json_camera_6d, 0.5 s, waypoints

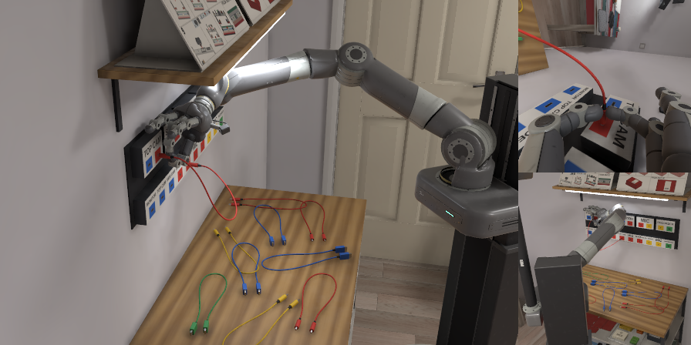R -225 -40 1556, -38 71 -59, -7 -66 -75, 3, tips 0 -15 158, 30 95 177, 0 12 160, -30 95 177. Base. Camera 1852, 1 -91 -42
{"arm": {"position": [-0.225, -0.040, 1.556], "rotation": [0.921, 0.243, -0.304, -0.071, -0.663, -0.745], "gripper": 0.003, "thumb": [0.000, -0.015, 0.158], "index": [0.030, 0.095, 0.177], "middle": [0.000, 0.012, 0.160], "ring": [-0.030, 0.095, 0.177]}, "base": [0.000, 0.000, 0.000]}

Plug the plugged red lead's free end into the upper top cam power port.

{"arm": {"position": [-0.234, -0.044, 1.561], "rotation": [0.917, 0.253, -0.307, -0.068, -0.662, -0.747], "gripper": 0.000, "thumb": [0.000, 0.004, 0.145], "index": [0.030, 0.094, 0.177], "middle": [0.000, -0.016, 0.138], "ring": [-0.030, 0.094, 0.177]}, "base": [0.001, 0.000, 0.000]}
